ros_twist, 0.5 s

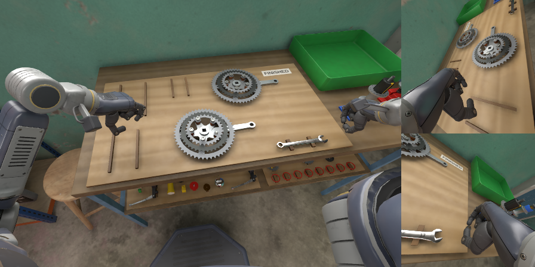R 386 -524 55, 0 0 -100, 94 -34 0, 2, tips 18 33 107, 19 57 109, 7 44 67, -10 41 60, -21 40 54. L 451 143 101, 0 0 -100, -64 77 0, 19, tips 17 -23 106, 17 -71 108, 6 -44 74, -10 -40 66, -21 -39 60. Base. Camera 103 -12 536, 55 -8 -83, -15 -99 0

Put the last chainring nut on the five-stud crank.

right_twist: {linear: {x: 0.023, y: 0.226, z: 0.024}, angular: {x: 0.01, y: 0.00, z: 0.59}}
right_gripper: {position: 0.000}
right_thumb: {thumb_x: 0.000, thumb_y: 0.000, thumb_z: 0.000}
right_index: {index_x: 0.000, index_y: 0.000, index_z: 0.000}
right_middle: {middle_x: 0.000, middle_y: 0.000, middle_z: 0.000}
right_ring: {ring_x: 0.000, ring_y: 0.000, ring_z: 0.000}
right_little: {little_x: 0.000, little_y: 0.000, little_z: 0.000}
left_twist: {linear: {x: 0.000, y: 0.000, z: 0.000}, angular: {x: 0.00, y: 0.00, z: 0.00}}
left_gripper: {position: 0.019}
left_thumb: {thumb_x: 0.000, thumb_y: 0.000, thumb_z: 0.000}
left_index: {index_x: 0.000, index_y: 0.000, index_z: 0.000}
left_middle: {middle_x: 0.000, middle_y: 0.000, middle_z: 0.000}
left_ring: {ring_x: 0.000, ring_y: 0.000, ring_z: 0.000}
left_little: {little_x: 0.000, little_y: 0.000, little_z: 0.000}
cmd_vel: {linear: {x: 0.000, y: 0.000}, angular: {z: 0.000}}
